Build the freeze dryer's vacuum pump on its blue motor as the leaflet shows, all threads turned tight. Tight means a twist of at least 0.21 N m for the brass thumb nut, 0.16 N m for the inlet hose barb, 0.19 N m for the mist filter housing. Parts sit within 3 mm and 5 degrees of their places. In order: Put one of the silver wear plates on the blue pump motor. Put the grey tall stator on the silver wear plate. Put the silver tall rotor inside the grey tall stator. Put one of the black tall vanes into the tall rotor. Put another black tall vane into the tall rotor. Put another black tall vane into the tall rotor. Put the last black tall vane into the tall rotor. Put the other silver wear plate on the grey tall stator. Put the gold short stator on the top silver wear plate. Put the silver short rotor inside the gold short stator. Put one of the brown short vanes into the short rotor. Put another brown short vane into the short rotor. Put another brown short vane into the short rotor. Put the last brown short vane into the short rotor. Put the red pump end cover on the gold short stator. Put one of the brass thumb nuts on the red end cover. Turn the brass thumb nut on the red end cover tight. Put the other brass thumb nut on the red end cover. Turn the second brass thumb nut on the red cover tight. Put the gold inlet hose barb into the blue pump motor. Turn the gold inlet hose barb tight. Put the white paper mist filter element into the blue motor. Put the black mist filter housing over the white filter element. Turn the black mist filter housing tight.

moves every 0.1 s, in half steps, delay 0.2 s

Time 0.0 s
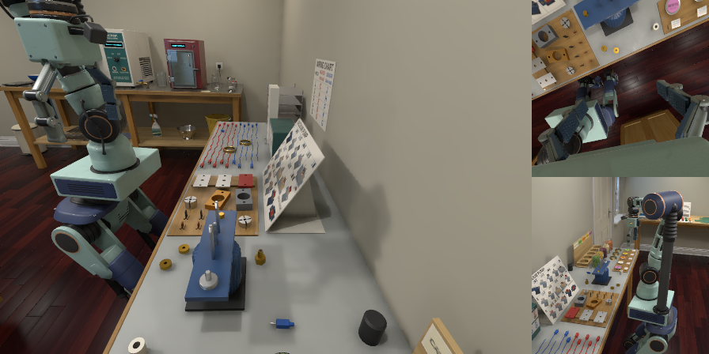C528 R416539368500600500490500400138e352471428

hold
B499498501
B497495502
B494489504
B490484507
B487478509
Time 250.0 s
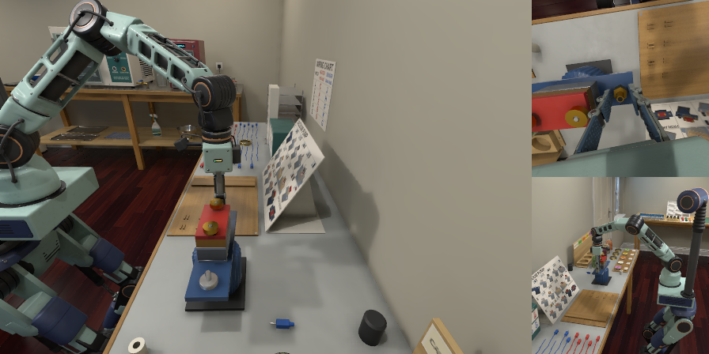C528 R475592378499600500482500598036e403494418

R500498500500424500500
R500496500500396500500
R500496500500390500500
R500498500500390500500
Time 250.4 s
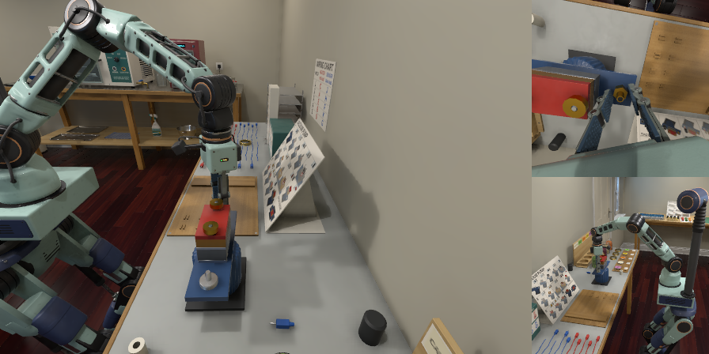C528 R475591378499600500447499585036e402492416

R500500500501390502500
R500500500501388502500
R500500500500388500500
R500500500500390500500
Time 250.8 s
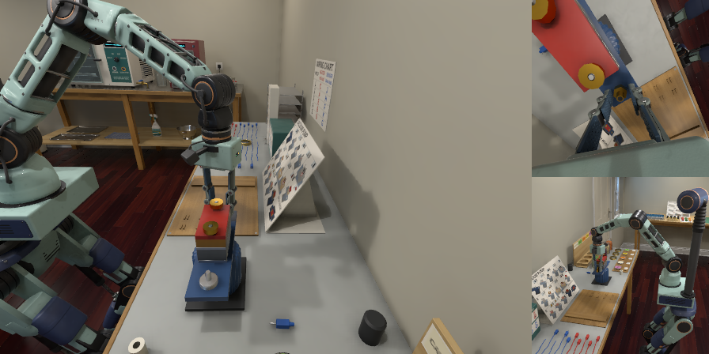C528 R475591379499600500401499516036e400488408

R500500500501392502500
R500500500501390502500e497494478
R500500500500390500500
R500502500502390499500
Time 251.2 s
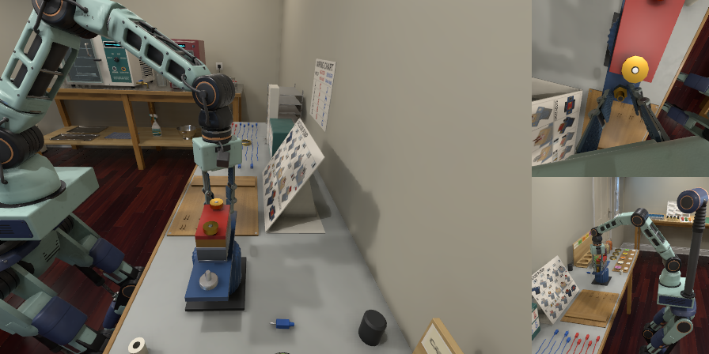C528 R475591379499600499422499437036e399486402

R499500498501388502500
R499500498501388502500
R501500502500388500500
R500500500500390500500
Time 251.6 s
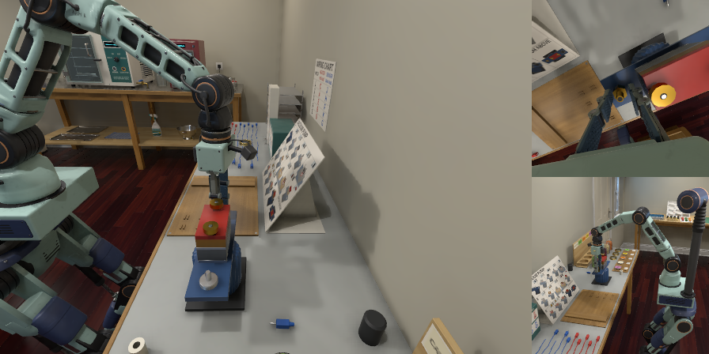C528 R475591378499600500496500400036e398485396

R500500500501390502500
R500500500501388502500
R500502500500388500500
R500500500500388500500
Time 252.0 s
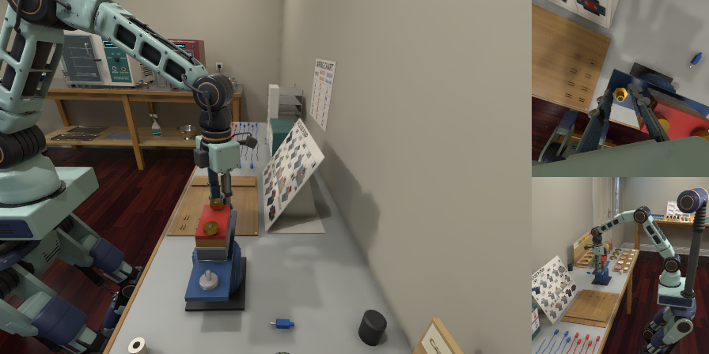C528 R475591379499600500572501430036e397484390

R500500500501390502500e497500482
R500500500501388502500
R498500501502390499500
R500500500502390499500
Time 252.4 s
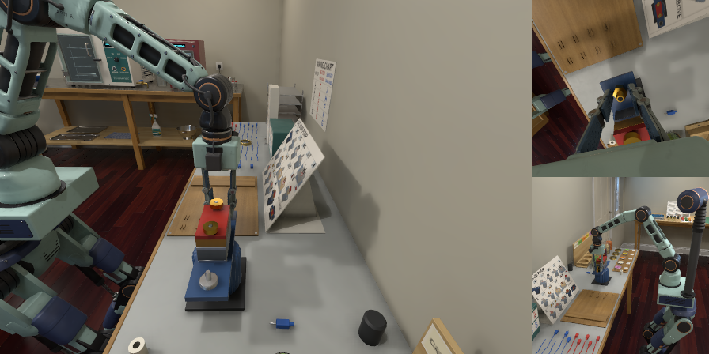C528 R475591378499600499600501508036e397484385

R500500500500390500482
R500502500500418500500
R500500500500464500500
R500500500
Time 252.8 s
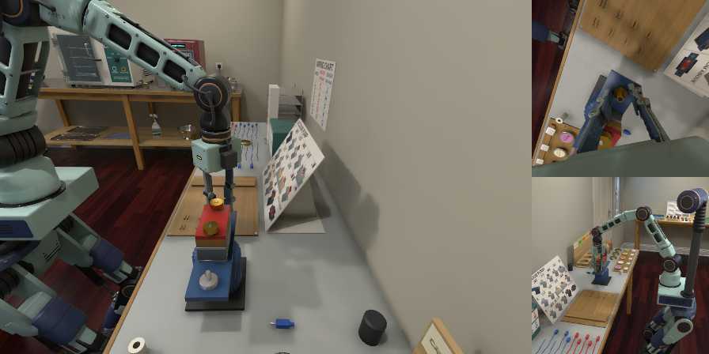C528 R475591378500600500562501578032e396484380

hold
R500500500500530500500
R500500500500574500500
R500500500500602500500
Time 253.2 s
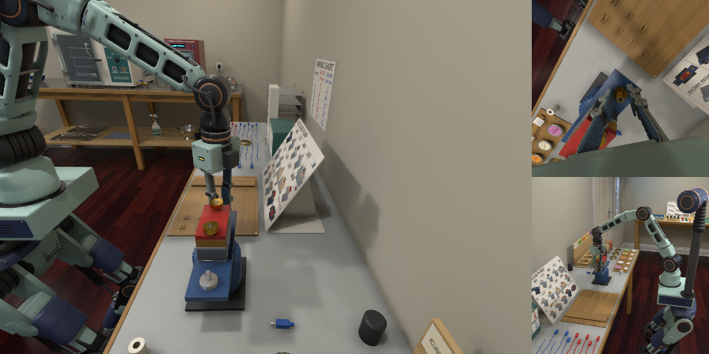C528 R475591378500600500558500581028e396484379

R500500500500610500500
R500500500500612500500
R500500500500612500500
R500500500500612500500
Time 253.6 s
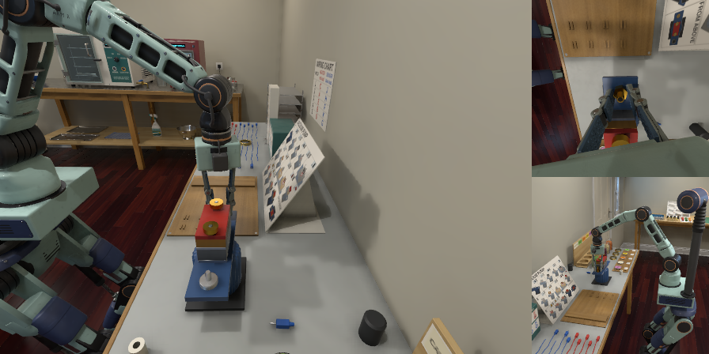C528 R475591379499600500598501519028e396484383

R500498500498610501500e504500532
R500498500498612499500
R500498500498610499500
R500498500499610498500
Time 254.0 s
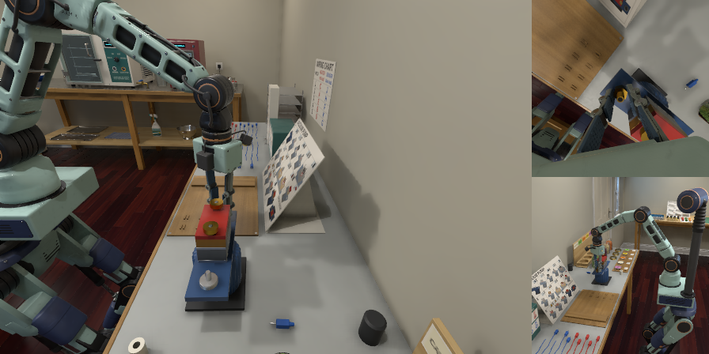C528 R475591379499600500579501438028e397484389

R500498500499612498500
R500498500498610501500
R500498500498610501500
R500498500499610498500
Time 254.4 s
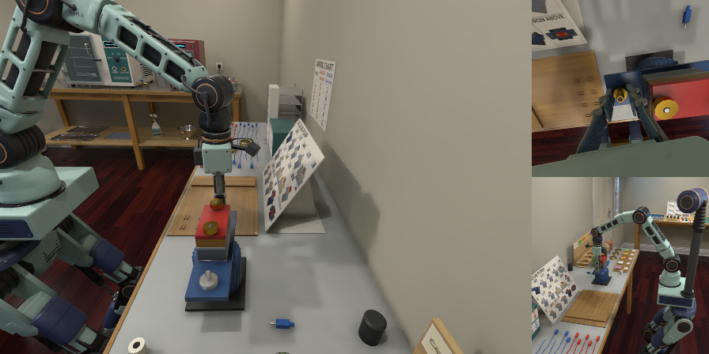C528 R475592378499600500506500400028e398484394

R500498500499610498500
R500498500498610501500
R500496500498612501500e505510536
R500496500499612498500
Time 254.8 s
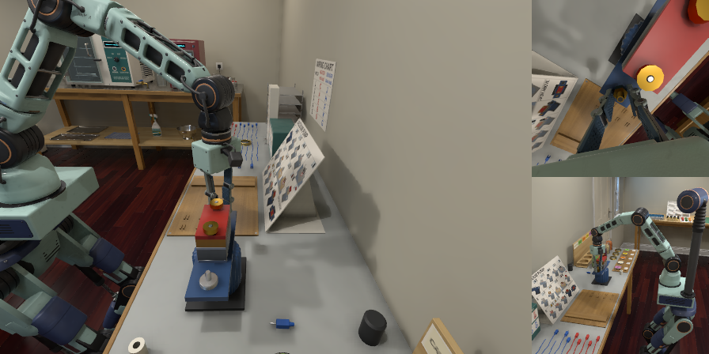C528 R475592378499600500430500429028e399485399

R500496500498612499500
R500496500498612499500
R500496500499610498500
R501496502499610498500
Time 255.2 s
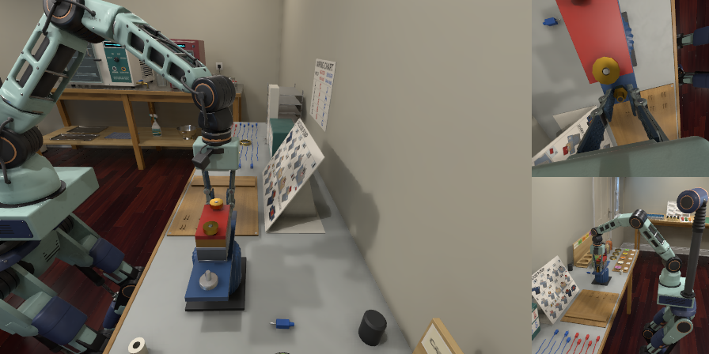C528 R475592378499600500400499506028e400488406

R501496502499610498500
R501496502499610498500
R501496502499610498500e507520537
R502494501499582498500
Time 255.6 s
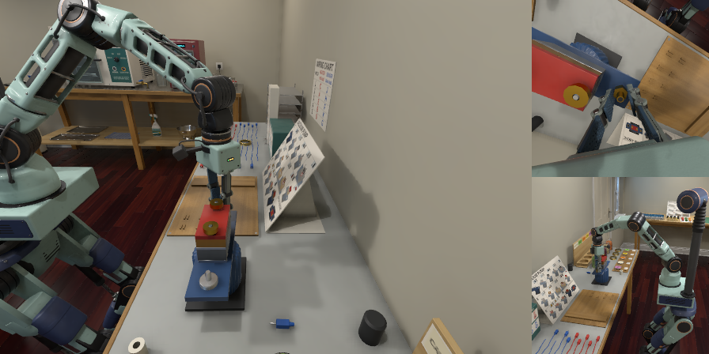C528 R475592378499600500438499578028e402491413

R502494501498538499500
hold
hold
R500500500500500500500
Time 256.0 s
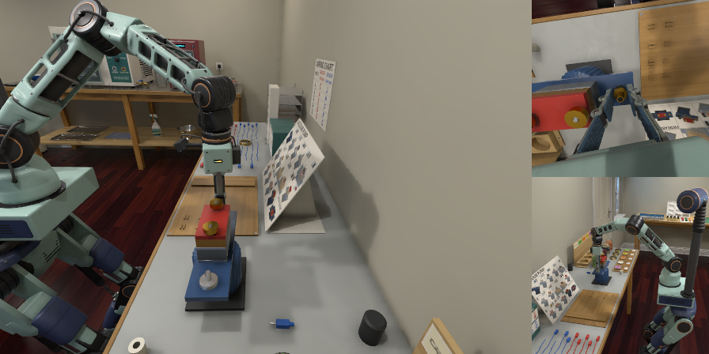C528 R475592378499600500481500598028e403494418

hold
hold
hold
R500500500500500500500
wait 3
R500500500500500500510
R500500500500500500507
hold
hold
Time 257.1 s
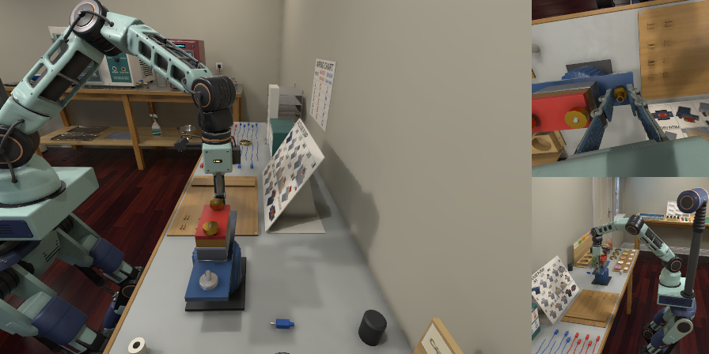C528 R475592378499600500482500598029e403494418

R500500500500498500500
R500498500500464500500
R500496500500418500500
R500496500500394500500
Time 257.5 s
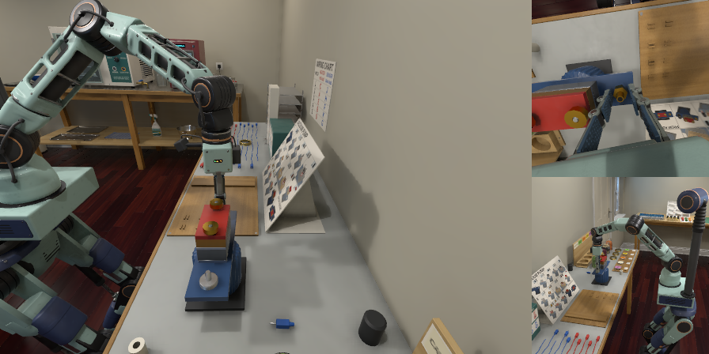C528 R475592378499600500478500597035e403494418

R500498500500388500500
R500500500501388502500
R500500500501386502500
R500500500500388500500
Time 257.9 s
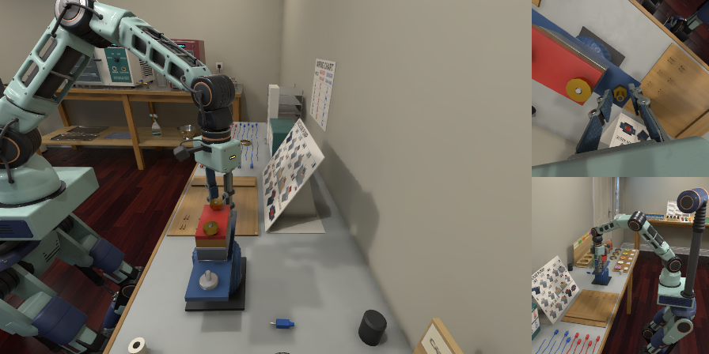C528 R475592379499600500415500553035e401490412

R500500500500386500500
R500500500501390502500
R500500500501390502500e497494478
R500500500500388500500
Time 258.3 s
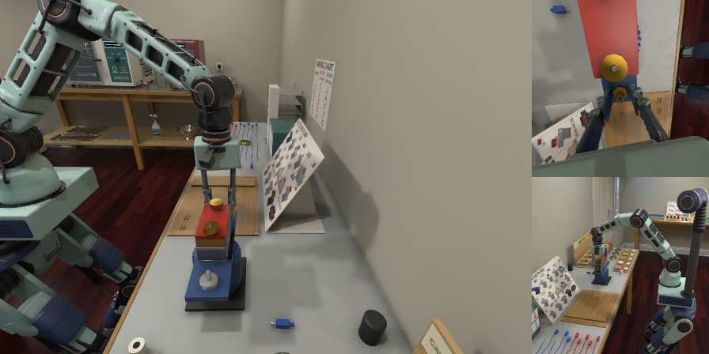C528 R475591379499600500405499470035e399487405

R500500500500386500500
R499500498501388502500
R500500500501390502500
R500500500501386502500
